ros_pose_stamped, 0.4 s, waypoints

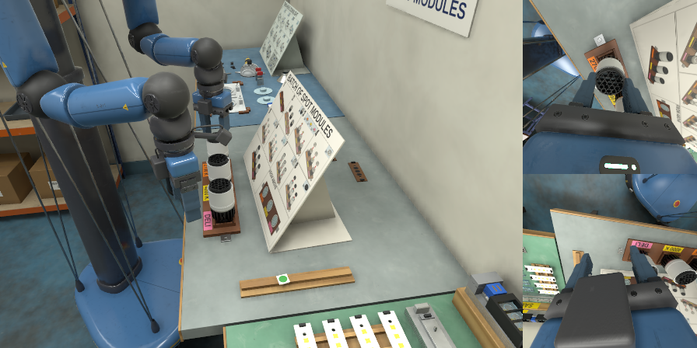R 440 -250 157, 0 0 -100, -74 67 0, 71. L 334 86 124, 0 0 -100, 100 -10 0, 48. Base. Camera 797 -732 605, -31 77 -56, 93 35 -4
right_pose: {position: {x: 0.4403, y: -0.2500, z: 0.1571}, orientation: {x: 0.406, y: -0.914, z: -0.002, w: 0.002}}
right_gripper: {position: 0.0705}
left_pose: {position: {x: 0.3344, y: 0.0856, z: 0.1242}, orientation: {x: -0.741, y: -0.672, z: 0.002, w: 0.001}}
left_gripper: {position: 0.0483}
base: {forward: 0.0000, left: 0.0000, turn_left: 0.000}

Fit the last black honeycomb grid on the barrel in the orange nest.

right_pose: {position: {x: 0.4398, y: -0.2500, z: 0.1572}, orientation: {x: 0.406, y: -0.914, z: -0.002, w: 0.002}}
left_pose: {position: {x: 0.3335, y: 0.0857, z: 0.1259}, orientation: {x: -0.741, y: -0.672, z: 0.001, w: 0.000}}
left_gripper: {position: 0.0380}
base: {forward: -0.0001, left: 0.0001, turn_left: 0.000}
